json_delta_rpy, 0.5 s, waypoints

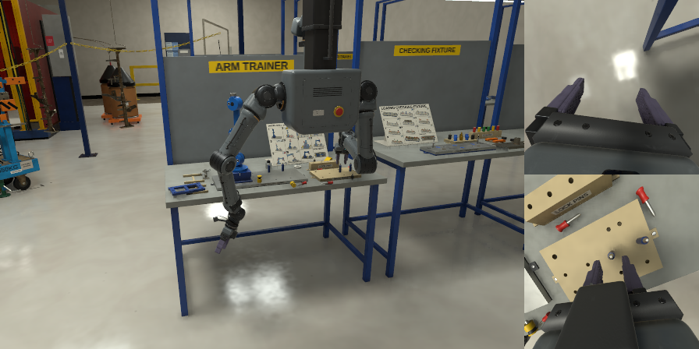R 380 -330 852, 33 -9 -94, -26 -97 0, 37. L 134 465 519, -8 46 -88, 87 -40 -28, 94. Base. Camera -1515 671 1456, 92 -24 -31, -26 -97 -2

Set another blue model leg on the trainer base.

{"right": {"position": {"x": 14.4, "y": -4.2, "z": -40.5}, "rotation": {"roll": -0.1, "pitch": 0.1, "yaw": 0.0}}, "left": {"position": {"x": -0.3, "y": -0.4, "z": 0.2}}, "base": {"forward": -0.1, "left": 0.2, "turn_left": 0.0}}
